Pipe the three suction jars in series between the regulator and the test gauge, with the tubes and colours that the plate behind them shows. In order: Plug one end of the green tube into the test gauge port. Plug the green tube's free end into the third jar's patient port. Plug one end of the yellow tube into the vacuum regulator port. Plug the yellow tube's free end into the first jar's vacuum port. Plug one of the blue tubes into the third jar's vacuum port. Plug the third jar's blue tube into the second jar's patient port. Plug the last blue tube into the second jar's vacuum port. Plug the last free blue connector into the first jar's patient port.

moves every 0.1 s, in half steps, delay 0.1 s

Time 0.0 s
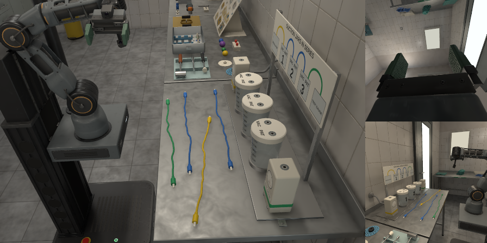C537 R439579456499529404600505501094e358581489

hold
B502500494
B508500480
B516499461
B522499446
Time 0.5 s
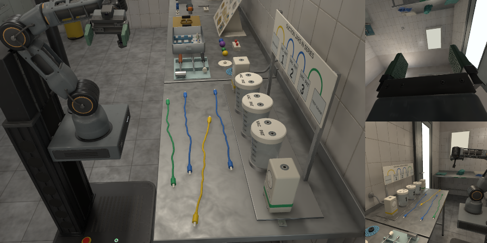C537 R440579453496529404600505498094e359581490

R502500498 B524499439
B524499440
B521499447
B516499462
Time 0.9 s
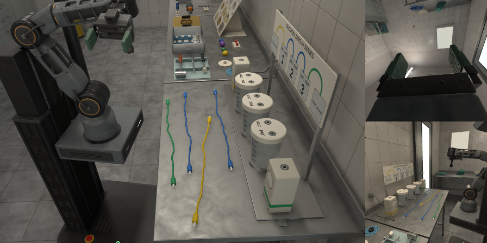C537 R442579441478529407597506478094e371581493

B508500481
hold
R498500502
hold
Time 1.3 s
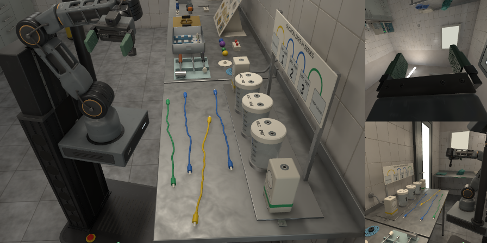C537 R442579439474529408597505475094e373581493

hold
hold
R504510498502498500460
R512526496504496500460
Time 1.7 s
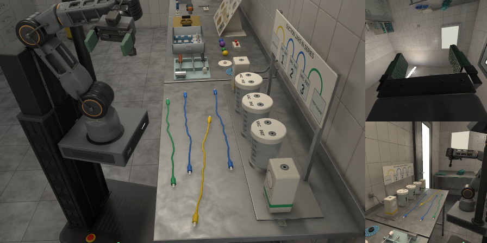C537 R442580439475530408597506476094e373581493

R522544493508494498460
R530562489510490498500
R538580485514488498460
R542590483516486496464
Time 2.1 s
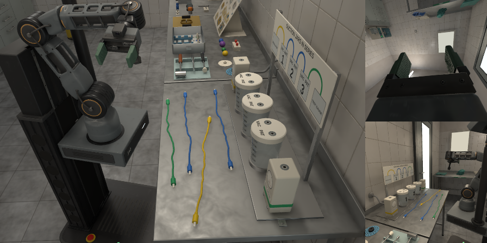C537 R448592437481537409598506482069e375580495

R546594483516484496500
R544596485518484496500
R544596485518484496500
R546594485518484496500
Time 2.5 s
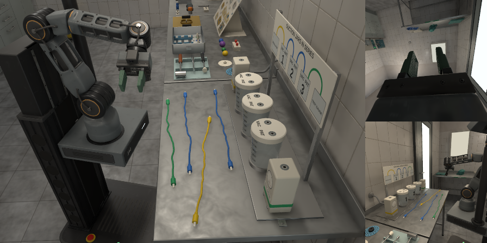C537 R458613433492548413600505494042e380578497

R546594485516484496500
R546596485516486496500
R544596485516486496500
R544594485516486498500
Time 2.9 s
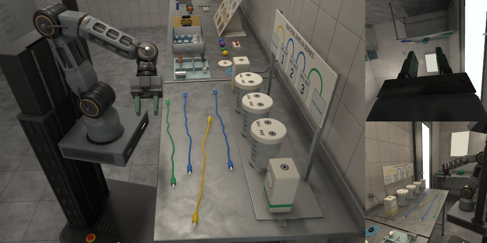C537 R466631430501557418600502503042e388575496

R544594485512488498500
R544596483510490498500
R540596485
R536594487502496498500
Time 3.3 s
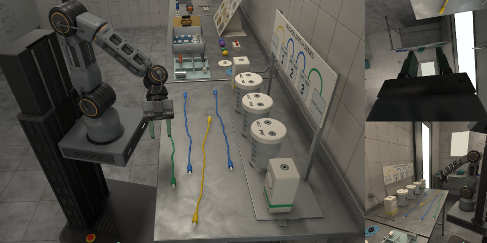C537 R475651427508564424599501510042e404572492

R530586489
R524574491
R516552494
R508532498
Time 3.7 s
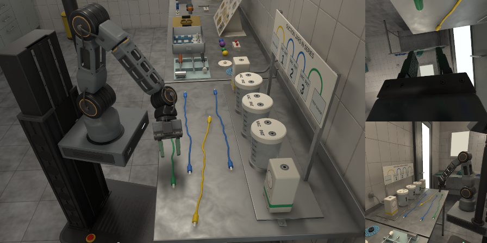C537 R481669424509564424599500511042e425574484

R502516500
hold
hold
hold
R500514500500502500489
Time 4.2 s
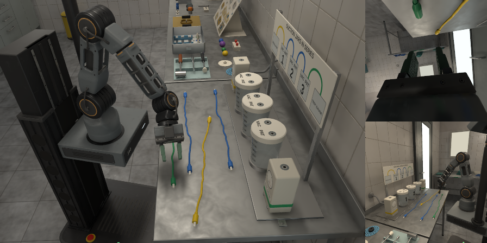C537 R481671424509564424599500512042e427575483

R498530500
R498550500502504500500
R496562500502504500500
R496566498500504500500
